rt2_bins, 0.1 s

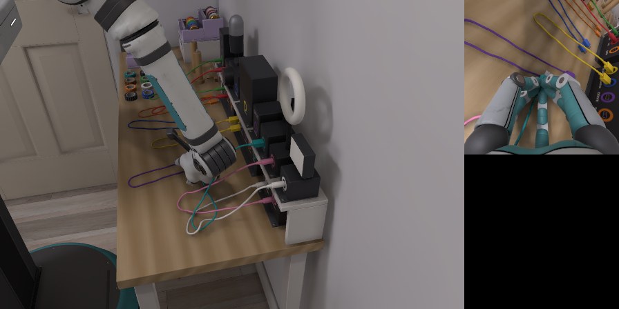R 543 -76 36, -9 75 -66, 97 -9 -23, 10, tips 0 -13 145, 11 -4 144, 7 10 144, -6 12 144, -11 -5 144. Base. Camera 470 -896 682, 16 78 -60, 97 -22 -2

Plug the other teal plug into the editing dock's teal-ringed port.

0 128 129 131 128 128 128 255 128 128 128 128 128 128 128 128 128 128 128 128 128 128 128 128 128 128
